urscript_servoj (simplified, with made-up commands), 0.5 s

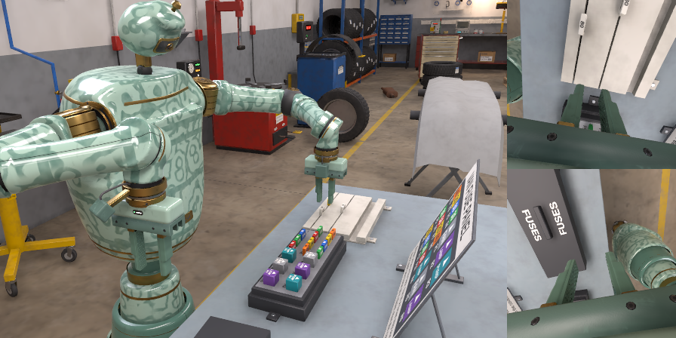R joints 111 84 -97 124 -123 118 -93, 355 -383 222, -1 0 -100, -100 -7 1, 40. L joints 82 55 -85 109 114 -105 -2, 450 264 110, 0 0 -100, 100 1 0, 22. Torso joints 356. Base. Camera 819 -911 618, -43 84 -32, 90 45 -3
right: servoj([1.9367, 1.4595, -1.6908, 2.1649, -2.1552, 2.0592, -1.6206])
right: rq_move(163)
left: servoj([1.4341, 0.9523, -1.4780, 1.8967, 1.9819, -1.8356, -0.0416])
left: rq_move(203)
set_torso([0.356])
set_base([0.000, 0.000, 0.0000])

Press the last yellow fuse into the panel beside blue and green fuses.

right: servoj([1.9369, 1.4588, -1.6909, 2.1650, -2.1564, 2.0600, -1.6203])
left: servoj([1.3306, 1.2590, -1.4115, 1.8780, 1.9509, -1.7395, -0.4072])
set_base([0.000, 0.000, 0.0001])
